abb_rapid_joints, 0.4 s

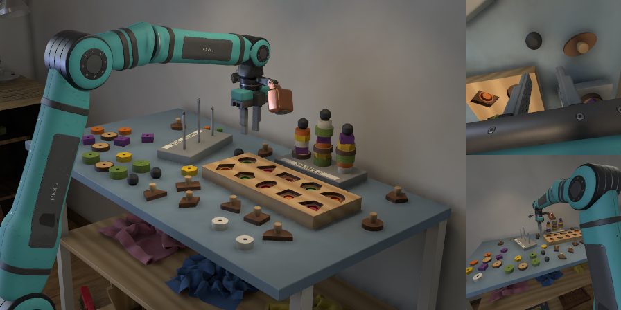R joints -26 16 85 -1 80 91, 738 335 919, 0 -1 -100, 90 43 0, 36. Camera 119 -1397 1512, 29 89 -34, 95 -31 1
MoveAbsJ [-26.5,15.7,84.5,-0.5,79.7,91.3], vmax, fine, tool0;
g_MoveTo 35.9;

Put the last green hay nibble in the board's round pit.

MoveAbsJ [-33.4,21.6,76.6,-0.2,81.7,98.1], vmax, fine, tool0;
